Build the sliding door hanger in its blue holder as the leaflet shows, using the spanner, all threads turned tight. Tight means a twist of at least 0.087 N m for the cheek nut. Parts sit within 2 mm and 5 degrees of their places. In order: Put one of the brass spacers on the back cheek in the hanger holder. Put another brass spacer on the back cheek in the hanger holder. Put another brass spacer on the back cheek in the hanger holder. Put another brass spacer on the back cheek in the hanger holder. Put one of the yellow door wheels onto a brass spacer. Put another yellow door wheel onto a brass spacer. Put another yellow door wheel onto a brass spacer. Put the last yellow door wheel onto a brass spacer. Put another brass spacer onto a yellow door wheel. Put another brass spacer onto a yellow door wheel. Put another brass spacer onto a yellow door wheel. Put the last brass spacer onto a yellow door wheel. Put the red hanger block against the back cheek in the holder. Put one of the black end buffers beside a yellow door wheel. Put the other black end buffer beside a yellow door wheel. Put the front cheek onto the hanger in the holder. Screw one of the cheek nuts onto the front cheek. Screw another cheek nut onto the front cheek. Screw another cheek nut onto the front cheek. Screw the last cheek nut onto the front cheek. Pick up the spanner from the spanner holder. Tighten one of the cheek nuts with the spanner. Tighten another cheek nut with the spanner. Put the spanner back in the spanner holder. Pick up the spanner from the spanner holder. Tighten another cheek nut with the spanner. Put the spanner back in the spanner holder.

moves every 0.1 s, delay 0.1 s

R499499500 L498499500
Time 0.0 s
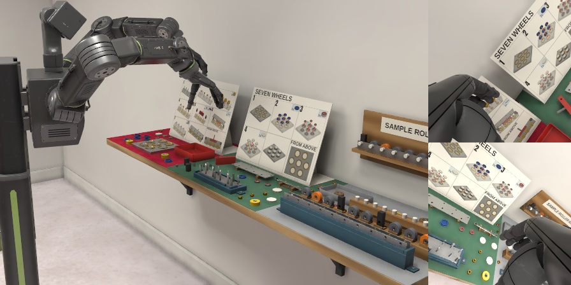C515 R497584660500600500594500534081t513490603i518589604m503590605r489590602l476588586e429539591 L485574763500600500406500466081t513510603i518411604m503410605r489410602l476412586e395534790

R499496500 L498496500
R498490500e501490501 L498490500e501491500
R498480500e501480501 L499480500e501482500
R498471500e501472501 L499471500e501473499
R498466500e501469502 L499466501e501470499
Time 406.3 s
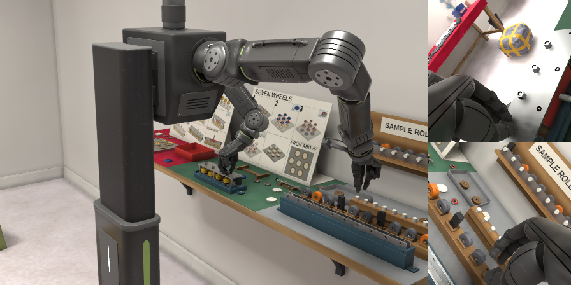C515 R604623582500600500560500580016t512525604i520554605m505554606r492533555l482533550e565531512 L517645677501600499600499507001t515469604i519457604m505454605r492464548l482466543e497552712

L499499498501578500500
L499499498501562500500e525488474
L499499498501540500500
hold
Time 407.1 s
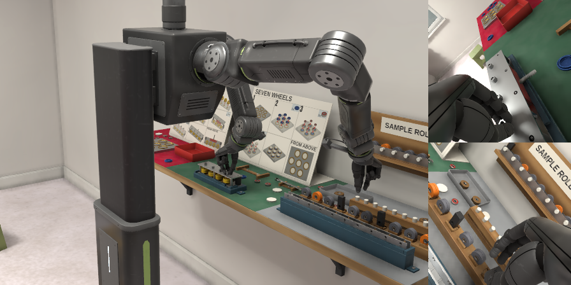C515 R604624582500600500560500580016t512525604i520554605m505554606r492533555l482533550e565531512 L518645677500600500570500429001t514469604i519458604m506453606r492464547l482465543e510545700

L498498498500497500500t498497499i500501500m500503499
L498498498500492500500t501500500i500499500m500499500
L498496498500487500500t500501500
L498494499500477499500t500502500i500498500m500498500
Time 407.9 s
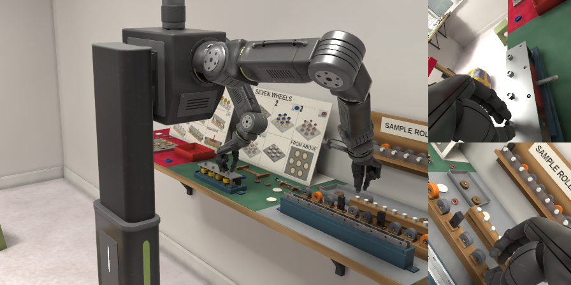C515 R604624582500600500560500580016t512525604i520554605m505554606r492533555l482533550e565531512 L517642676500600500593500463010t514473604i520453604m506449606r492464547l482465543e507546704

L499497500500428500500l500502505e465508529
L499498500500426500500m499500500r500501502l500501503
L499499500499426500500i500499500r500500502l500500502
L499499501499426500500l501500501
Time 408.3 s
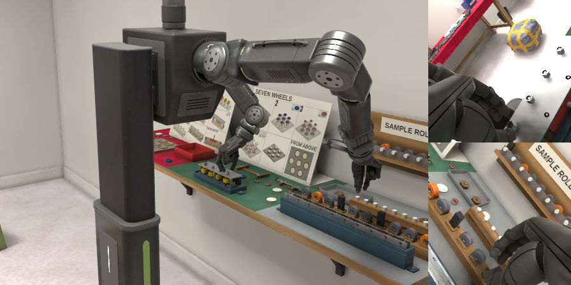C515 R604624582500600500560500580016t512525604i520554605m505554606r492533555l482533550e565531512 L517641676501600501593499536018t513476604i520446605m505445605r492466552l481467547e498548712

L499499501499426500500l501500501
L499500501499426500500r500500502l500500501
L499500500499426500500l500500501e436509523
L499500500499426500500r500500502l500500501
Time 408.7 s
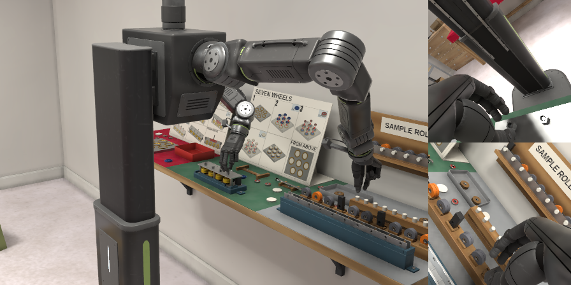C515 R604624582500600500560500580016t512525604i520554605m505554606r492533555l482533550e565531512 L518641676500600501542499591018t513476604i520446605m505446605r492466554l482467549e482551722

L498499500499426500500e438507514
L498499500499430499500e442505510
L498500499499435499500e449510505
L499500498499440498500l500500501e447521500
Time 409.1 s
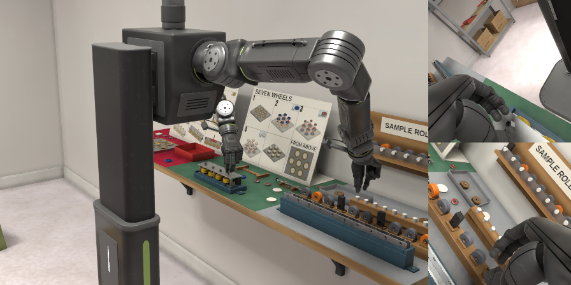C515 R604623582500600500560500580016t512525604i520554605m505554606r492533555l482533550e565531512 L517642677499600502468498595018t513476604i520446605m505446605r492466555l482467549e464552727

L500502497498442498500e443537493
L500503497499442498500
L500505499500437498500
L500505502501434498500
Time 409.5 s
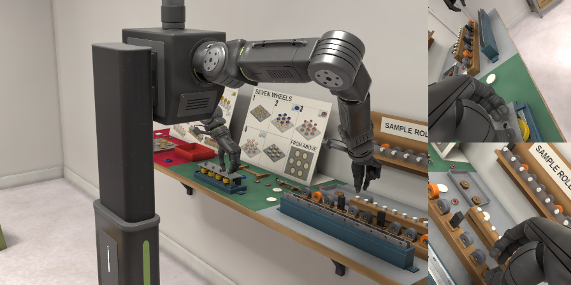C515 R604623582500600500560500580016t512525604i520554605m505554606r492533555l482533550e565531512 L517643675497600500420498560018t513476604i520446605m505446605r492466555l482467550e448561726

L501503503501446496500
L502500504501465496500
hold
L501499501501493498500
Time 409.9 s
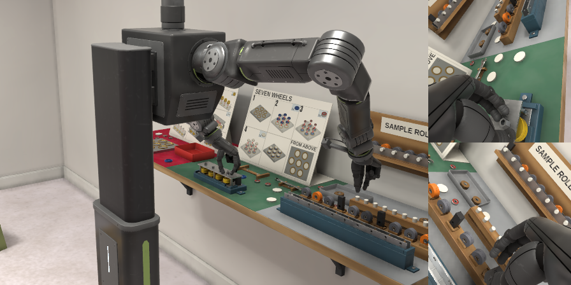C515 R603623582500600500560500580016t512525604i520554605m505554606r492533555l482533550e565531512 L517644676499600499401499511018t513476604i520446605m505446605r492466555l482467550e437574721

hold
hold
hold
L498500499500502500500t500499500i500501500m500502500
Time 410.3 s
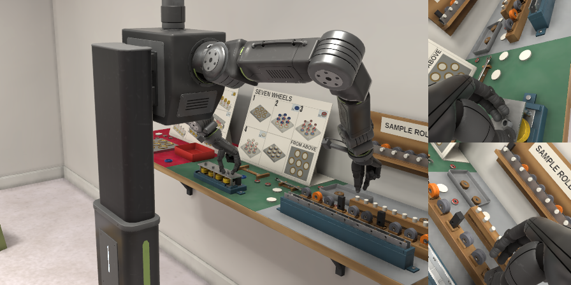C515 R604623582500600500560500580016t512525604i520554605m505554606r492533555l482533550e565531512 L518644676500600500400500507018t513476604i520446605m505446605r492466555l482467550e436575720

L499500499500503500500t500496500i500504500m500505500
L499500500500505500500
L499500500500506500500t500496500i500504500m500505500
L499499500500509500500t499497500i500504500m500505500
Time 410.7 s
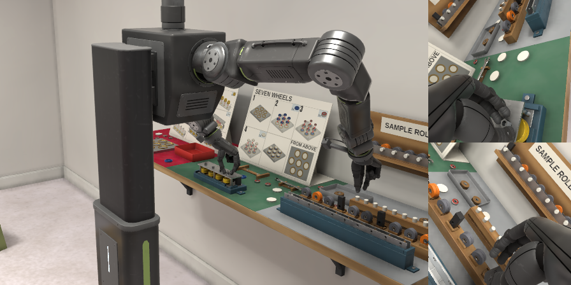C515 R604623582500600500560500580016t512525604i520554605m505554606r492533555l482533550e565531512 L518644676500600500401500511010t513473604i520449605m505450605r492466555l482467550e437575720

L499499500500513500500t499496500i500504500m500505500
L499499500500521500500t500501500i500504500m500505500
L499500500500531500500i500504500m500501500
L499500499500543500500i500505500m500500499
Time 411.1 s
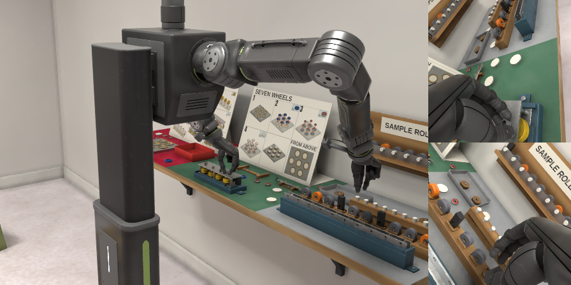C515 R603623582500600500560500580016t512525604i520554605m505554606r492533555l482533550e565531512 L518644676500600500403500526005t513472605i520454605m505454606r492466555l482467550e437572721

L499500499500552500500t500497500i500501500m500503499
L499499500500557500500t500492498i499502499m500505498r500500499l501500499e549462515
L499499502500558499500t501488497i499502498m500508497r500500497l501500498
L500498502499561499500
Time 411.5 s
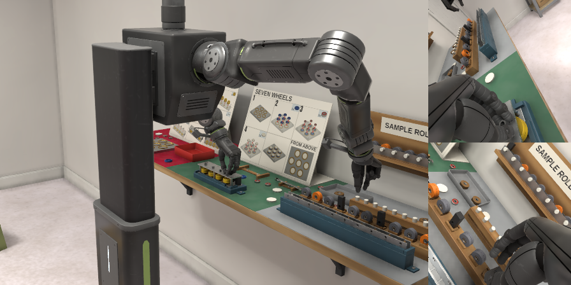C515 R604623582500600500560500580016t512525604i520554605m505554606r492533555l482533550e565531512 L517645676499600501430499571003t513471604i520456605m505454606r492466555l482467550e447563726

L500498501499564499500t499491497i499503498l501500498
L500498500498570500500i498505498r500500498l500500498e547507493
L500498499498574500500t496493497r500500498
L500498499498577501500t495493497r500500498l500500498e561506485
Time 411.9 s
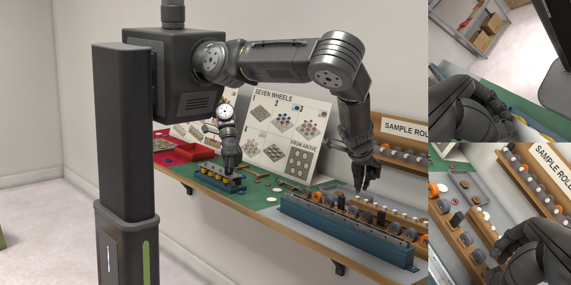C515 R603623582500600500560500580016t512525604i520554605m505554606r492533555l482533550e565531512 L517645676500600502490498599002t516469604i519454605m505455606r492466552l482467547e459561726

L500498499499579501500e562502482
L500498499499579501500i500505498r500500498l500500498e572488477
L500499499500579501500e576476472
L500499500500579501500e574469468
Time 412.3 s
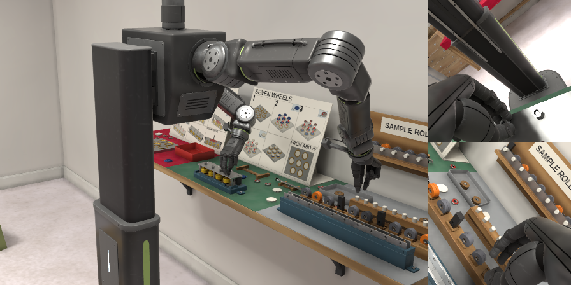C515 R604623582500600500560500580016t512525604i520554605m505554606r492533555l482533550e565531512 L517645676501600500565499576002t515470604i520455605m506455606r492466550l482467545e477561721

L499499500501579501500t495491497i499503499r500499498l500499498e571467462
L499498500501579501500
L499498500502579501500e549479463
L499499499501580500500
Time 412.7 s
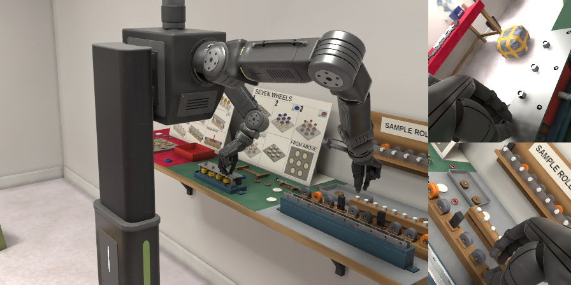C515 R604624582500600500560500580016t512525604i520554605m505554606r492533555l482533550e565531512 L517645677501600499600499504002t515470604i520455605m506455606r492465548l482466543e498552711

L500499499501577500500t495491497r499499499l500499500e533483469
L499499498501559500500
L499499498501536500500
hold
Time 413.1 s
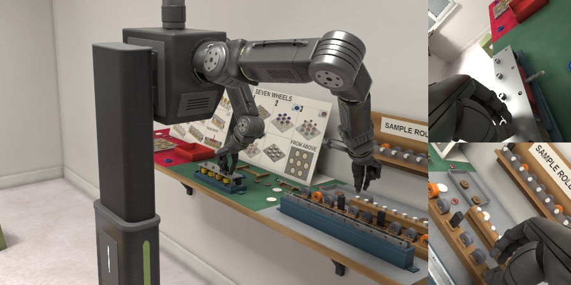C515 R604624582500600500560500580016t512525604i520554605m505554606r492533555l482533550e565531512 L517645677500600500577499436003t514471604i520456605m506455606r491465547l482465543e508546702

L499499498
hold
L499499498500501500500t496494498i500501500m499505497r500499500
hold
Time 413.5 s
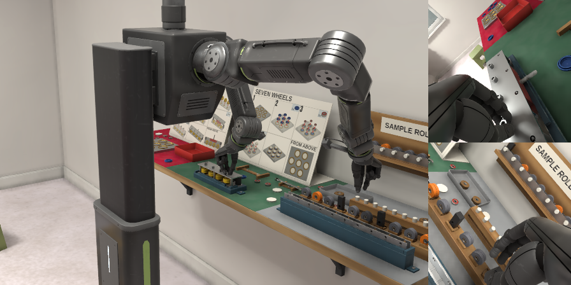C515 R604624582500600500560500580016t512525604i520554605m505554606r492533555l482533550e565531512 L518645677500600500571500429003t514470604i520456605m506454606r491464547l481465543e510546700

Li500501500m500505498
L498499499500499500500t499498499m500502499r500501500
L498499499500497500500t500501500i500500499m501500500
L498498499500492500500i500499499m500499500
L499497500500487500500t500502500i500498500m500499500
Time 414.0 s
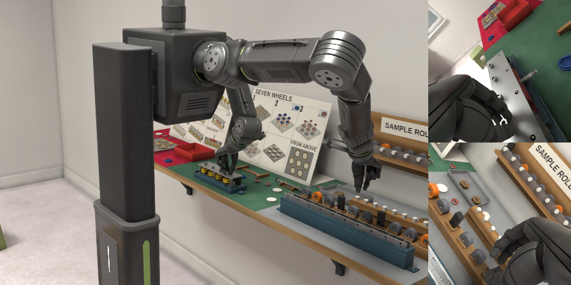C515 R604624582500600500560500580016t512525604i520554605m505554606r492533555l482533550e565531512 L517645676500600500571500429005t514471604i520455605m506453606r491465547l482465543e510546700

L499495500500478500500t500503500i500498500m500498500
L499493500500467499500t500505500i500494500m500494499r500500501l500500501
L499492500500452499500t499504500i500494500m500492499r500500503l501502502e481505519
L498492501500438500500t499502500i500494500m500495499r500501503l501503503e474505525
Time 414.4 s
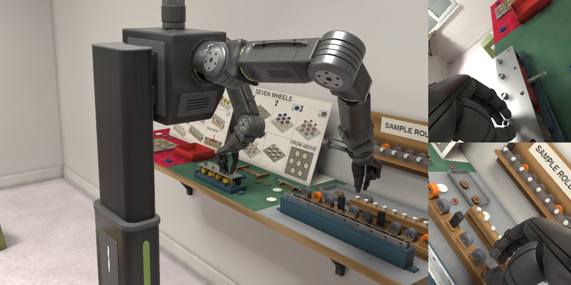C515 R604624582500600500560500580016t512525604i520554605m505554606r492533555l482533550e565531512 L517643676500600500583500444011t514474604i520451605m506450606r491465547l481465543e508546702

L499494501499428500500t499500500r500501506l500501503e467508529
L499497500499423500500r500501504l500500503e463509530
L499498500499420500500r500500504l501501502
L499499500499420500500l501501502
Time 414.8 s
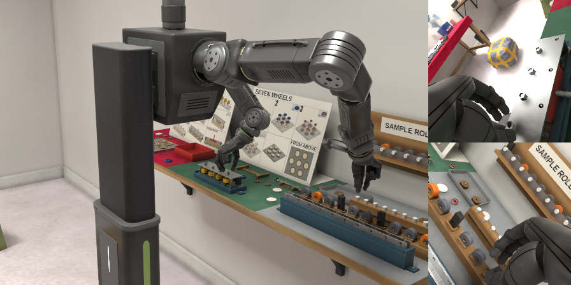C515 R604624582500600500560500580016t512525604i520554605m505554606r492533555l482533550e565531512 L517642676500600500600500509018t513476604i520446605m506445605r491466553l482467547e500548710

L499500501499419500500
L499499501499420500500r500500501l500500501
L499499501499419500500
L499499501499420500500
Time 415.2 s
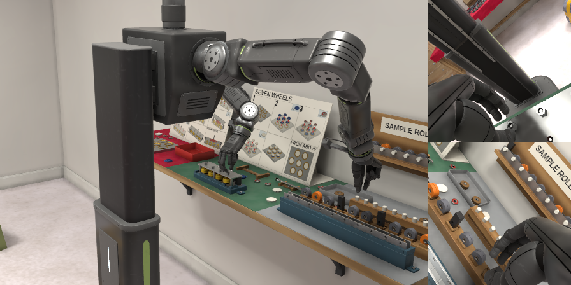C515 R604624582500600500560500580016t512525604i520554605m505554606r492533555l482533550e565531512 L518642676500600501559499581018t513476604i520445605m506445605r492466555l482468549e484551720

L499500500499422499500l500499501e435504517
L499501500499425499500e441504512
L499502500499431499500e450506507
L499502498499437499500e451514503
